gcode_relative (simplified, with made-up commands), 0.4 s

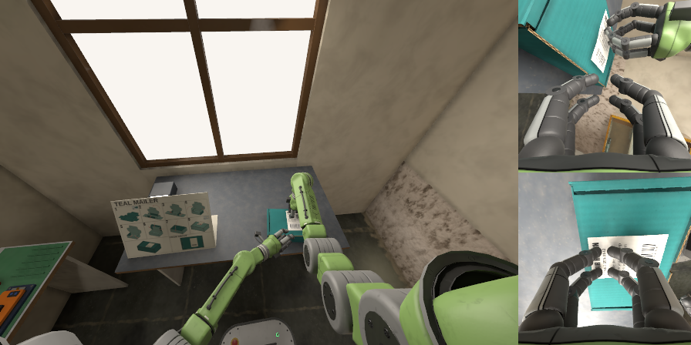R 580 -265 90, 1 0 -100, -99 16 -1, 7, tips 18 -11 146, 18 12 147, -18 12 147, -18 -11 146. L 443 -191 124, 46 -80 -38, 19 -33 93, 16, tips 18 15 147, 18 -17 147, -18 -15 147, -18 15 146. Base. Camera 111 -12 891, 70 -10 -70, -14 -99 0

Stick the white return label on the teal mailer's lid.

T1 G91 G1 X-0.6 Y0.1 Z9.0 A0.0 B0.0 C0.0 S12.2
T1 M100 (ring) 0.0 -1.3 0.0
T2 G91 G1 X-15.6 Y50.8 Z18.6 A0.0 B0.0 C0.0 S15.3
T2 M100 (index) 0.0 0.9 0.6
